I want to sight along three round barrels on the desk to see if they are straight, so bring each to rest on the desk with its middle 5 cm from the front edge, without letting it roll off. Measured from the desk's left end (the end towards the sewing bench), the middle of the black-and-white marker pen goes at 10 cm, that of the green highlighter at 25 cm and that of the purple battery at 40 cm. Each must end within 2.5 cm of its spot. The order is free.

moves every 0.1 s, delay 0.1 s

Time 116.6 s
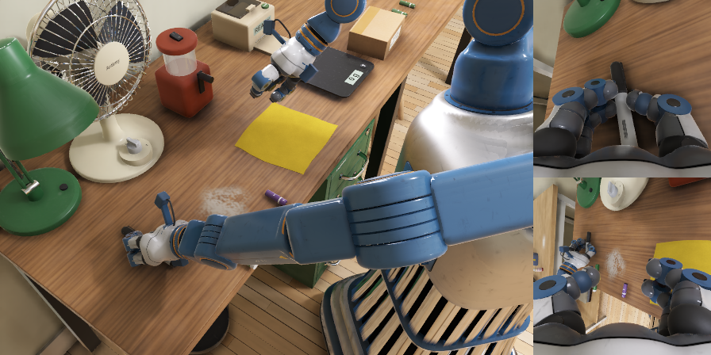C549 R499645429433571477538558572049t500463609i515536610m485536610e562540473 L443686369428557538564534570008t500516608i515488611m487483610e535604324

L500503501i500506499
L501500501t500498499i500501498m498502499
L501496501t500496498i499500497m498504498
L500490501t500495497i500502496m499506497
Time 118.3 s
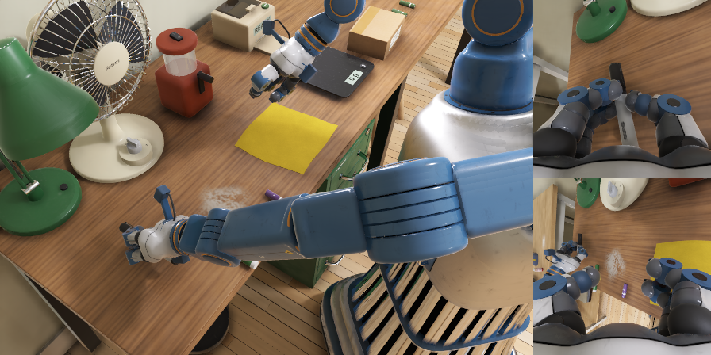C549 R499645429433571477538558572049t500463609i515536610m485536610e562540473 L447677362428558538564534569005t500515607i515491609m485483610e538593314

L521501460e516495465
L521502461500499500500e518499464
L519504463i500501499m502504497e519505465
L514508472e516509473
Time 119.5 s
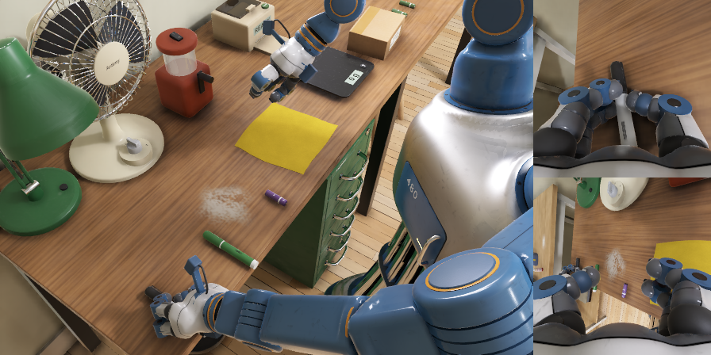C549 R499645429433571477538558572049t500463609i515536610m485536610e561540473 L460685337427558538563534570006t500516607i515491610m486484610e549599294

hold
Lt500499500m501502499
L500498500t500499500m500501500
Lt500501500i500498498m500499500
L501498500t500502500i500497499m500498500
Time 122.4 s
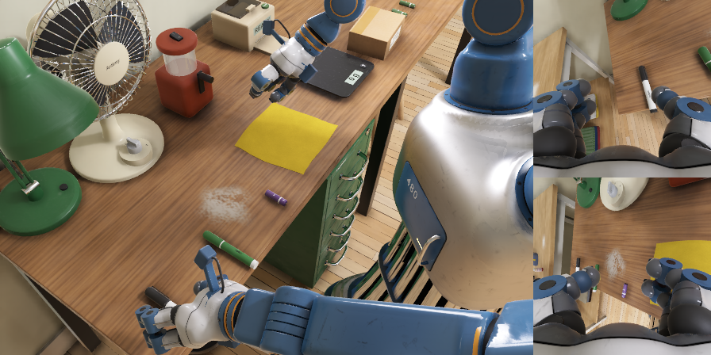C549 R499645429433571477538558572049t500463609i515536610m485536610e561540473 L469653321427558538563534570070t500547615i515454617m485454617e569578279

hold
hold
hold
hold
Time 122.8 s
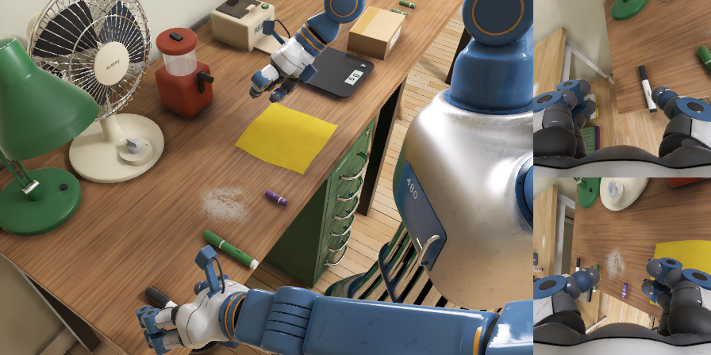C549 R499645429433571477538558572049t500463609i515536610m485536610e561540473 L470653321427558538563534570070t500547615i515454617m485454617e569577279

hold
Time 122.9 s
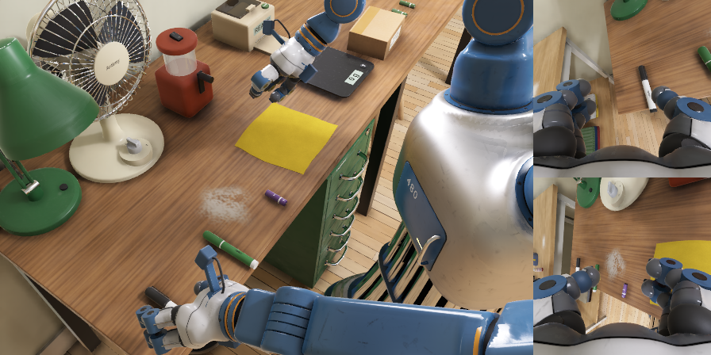C549 R499645429433571477538558572049t500463609i515536610m485536610e561540473 L470653321427558538563534570070t500547615i515454617m485454617e569577279

hold
hold
hold
hold
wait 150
done
